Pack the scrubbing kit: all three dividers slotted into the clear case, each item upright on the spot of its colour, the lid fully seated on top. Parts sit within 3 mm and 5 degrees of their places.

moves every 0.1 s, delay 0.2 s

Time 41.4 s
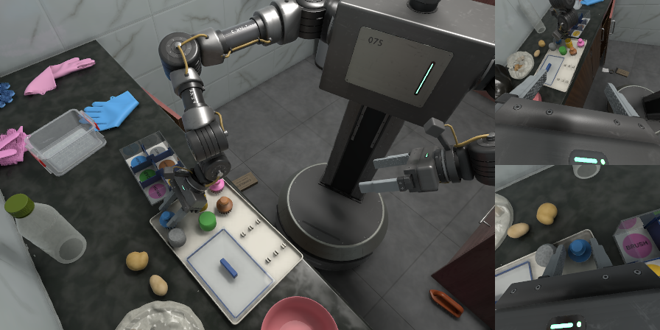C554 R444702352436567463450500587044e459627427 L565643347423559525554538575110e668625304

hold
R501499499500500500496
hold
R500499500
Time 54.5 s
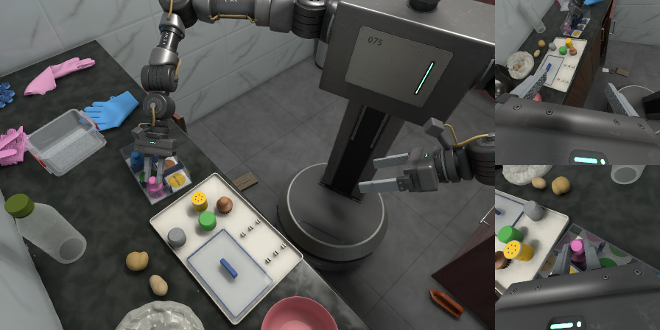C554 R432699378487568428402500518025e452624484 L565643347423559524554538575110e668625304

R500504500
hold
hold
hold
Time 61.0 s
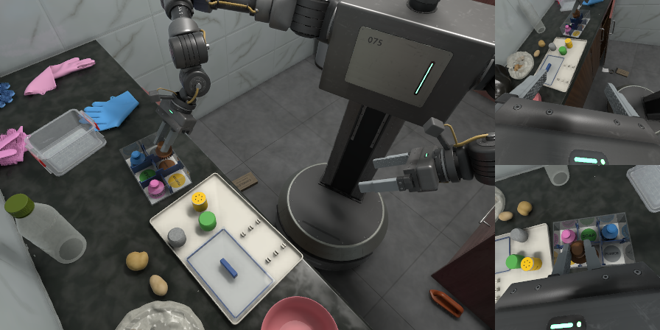C554 R436682400448574457436500577025e453612485 L565642347423559524554538575110e668625304

R500510500
R501506499
hold
R500500500
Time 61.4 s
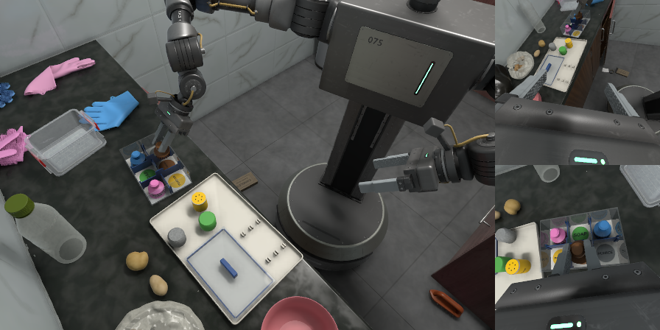C554 R435686401448574458437500577025e453614488 L565643347423559524554538575110e668625304

hold
hold
R500508500
R500517500499499500500
R500525500
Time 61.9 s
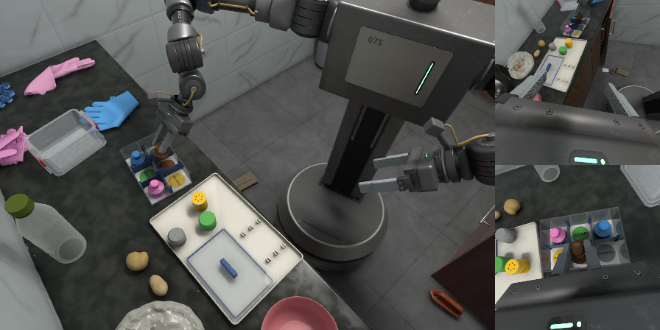C554 R435687401448574458437500577025e453615487 L565643347423559524554538575110e668625304

R500527500
R500523500
R500517500
R501512500
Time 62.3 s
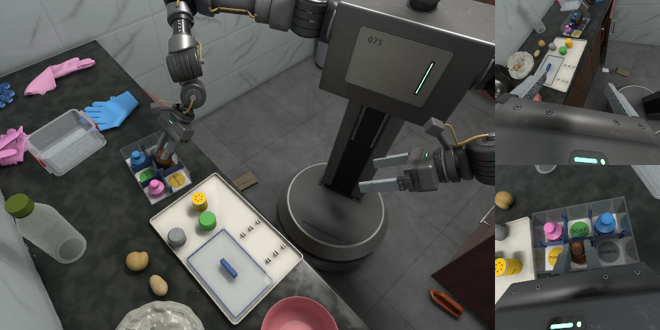C554 R434697401448574457436500577025e453619487 L565643347423559524554538575110e668625304

R501510500
R500507500
R500504500
hold
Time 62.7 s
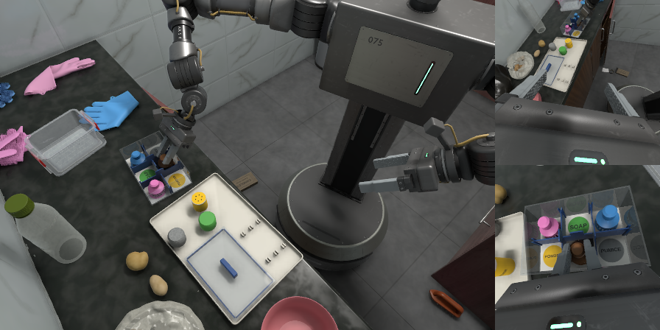C554 R434701401448574457436500577025e453620487 L565643347423559524554538575110e668625304

hold
R500501500500500500510
hold
hold
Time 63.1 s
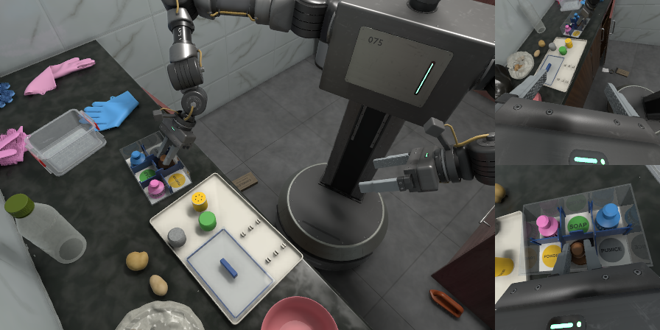C554 R435702401448574457436500577025e453620487 L565643347423559524554538575110e668625304

R500500500
hold
hold
hold
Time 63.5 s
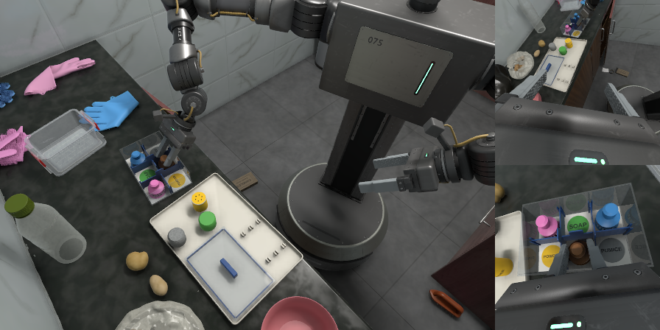C554 R434702401448574457436500577035e453621487 L565643347423559525554538575110e668625304

hold
R500482500
R501465499500501499527
R504458495500504498500
R509465490502508495500
